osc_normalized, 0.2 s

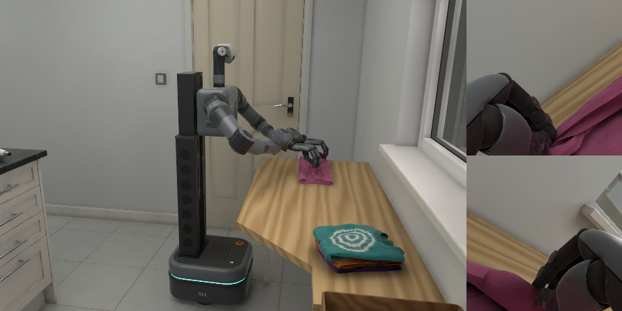R 574 -169 67, 44 -19 -88, 81 -35 48, 0, tips 17 47 120, 24 58 125, 6 57 124, -13 50 121. L 619 129 31, 51 0 -86, -86 -1 -51, 0, tips 15 -49 120, 24 -53 123, 6 -57 125, -13 -50 121. Base. Camera 552 -2085 614, -19 95 -26, 98 20 0

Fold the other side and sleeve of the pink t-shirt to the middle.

[0.048, 0.001, -0.018, -0.007, -0.005, 0.003, 1.00, 0.000, 0.000, 0.000, 0.000, 0.000, 0.000, 0.000, 0.000, 0.000, 0.000, 0.000, 0.000, -0.005, 0.001, 0.002, 0.000, 0.000, 0.000, 1.00, 0.000, 0.000, 0.000, 0.000, 0.000, 0.000, 0.000, 0.000, 0.000, 0.000, 0.000, 0.000, 0.000, 0.000, 0.000]
